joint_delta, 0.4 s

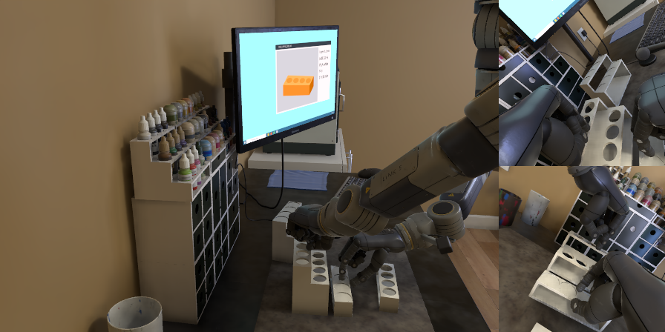R joints -57 -2 -3 70 -79 -44 107, 403 72 52, 48 19 -86, 87 5 49, 3, tips 15 33 125, 16 60 125, 6 44 74, -10 40 66, -22 39 59. L joints 45 69 -130 80 34 10 33, 488 79 122, 19 -30 -94, -51 78 -35, 0, tips 21 -44 81, 17 -49 125, 6 -44 74, -10 -40 66, -22 -39 60. Torso joints 682. Camera 469 880 537, 17 -94 -29, -98 -18 -1

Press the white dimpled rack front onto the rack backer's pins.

R504504504497501508496499t500500500i500501500m500500500r500500500l500500501 L487487494482498495498500t500500500i499499501m500501500r500500500l500500500 T499
